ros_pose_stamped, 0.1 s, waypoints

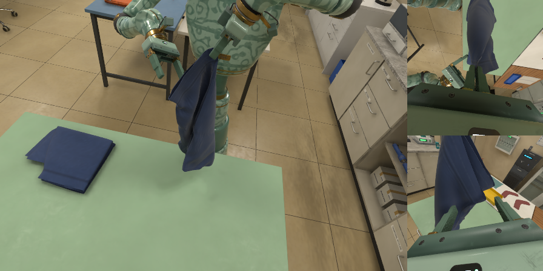R 476 -149 1296, 74 56 -37, 67 -59 46, 85. L 487 -31 1408, -3 -41 -91, 100 -8 0, 4. Base. Camera 1115 -17 1756, -68 0 -74, -15 98 14
right_pose: {position: {x: 0.4756, y: -0.1488, z: 1.2962}, orientation: {x: -0.694, y: -0.453, z: -0.559, w: 0.035}}
right_gripper: {position: 0.0854}
left_pose: {position: {x: 0.4868, y: -0.0312, z: 1.4080}, orientation: {x: 0.720, y: 0.662, z: -0.154, w: 0.142}}
left_gripper: {position: 0.0043}
base: {forward: 0.0000, left: 0.0000, turn_left: 0.000}

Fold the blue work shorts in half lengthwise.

right_pose: {position: {x: 0.4757, y: -0.1487, z: 1.2959}, orientation: {x: -0.694, y: -0.453, z: -0.559, w: 0.035}}
left_pose: {position: {x: 0.4873, y: -0.0308, z: 1.4094}, orientation: {x: 0.721, y: 0.659, z: -0.156, w: 0.143}}
left_gripper: {position: 0.0000}
base: {forward: -0.0001, left: -0.0001, turn_left: 0.000}
